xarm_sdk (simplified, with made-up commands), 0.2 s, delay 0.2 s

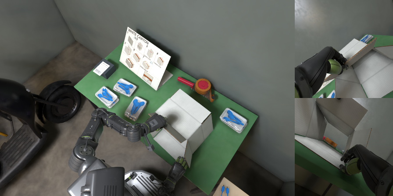R 399 -77 24, 73 15 -67, 66 11 75, 12, tips 15 34 124, 21 61 126, 4 62 126, -13 63 122, -28 63 109. L 444 95 246, 37 -6 -93, -91 17 -38, 0, tips 17 -40 125, 23 -54 127, 4 -52 124, -12 -49 122, -27 -49 110. Base. Camera 159 -150 1311, 29 36 -89, 69 -72 -7
right.set_servo_cartesian([399.2, -76.9, 24.2, 131.7, -1.1, 100.7])
right.set_gripper_position(106)
right.move_thumb(14.5, 34.2, 123.5)
right.move_index(20.7, 60.7, 125.6)
right.move_middle(4.1, 61.7, 125.9)
right.move_ring(-12.9, 62.7, 121.6)
right.move_little(-27.6, 63.2, 109.4)
left.set_servo_cartesian([444.4, 95.1, 246.1, -157.7, 0.4, -100.6])
left.set_gripper_position(0)
left.move_thumb(16.8, -40.0, 124.7)
left.move_index(23.1, -53.7, 126.5)
left.move_middle(3.7, -52.0, 123.8)
left.move_ring(-12.0, -49.1, 122.2)
left.move_little(-27.1, -48.8, 109.6)
base.move(0.0, 0.0, 0.0)

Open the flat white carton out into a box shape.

right.set_servo_cartesian([388.6, -80.5, 34.4, 132.7, -0.7, 100.7])
right.set_gripper_position(422)
right.move_thumb(11.5, 3.3, 124.5)
right.move_index(20.7, 65.7, 125.6)
right.move_middle(4.1, 66.7, 124.9)
right.move_ring(-12.9, 66.7, 121.6)
right.move_little(-27.6, 68.6, 109.6)
left.set_servo_cartesian([445.9, 27.7, 254.2, -158.5, 0.5, -100.6])
left.move_thumb(18.8, -65.0, 113.7)
left.move_index(20.1, -38.7, 120.5)
left.move_middle(4.1, -47.8, 122.1)
left.move_ring(-12.0, -46.1, 120.2)
base.move(0.0, -0.1, 0.0)
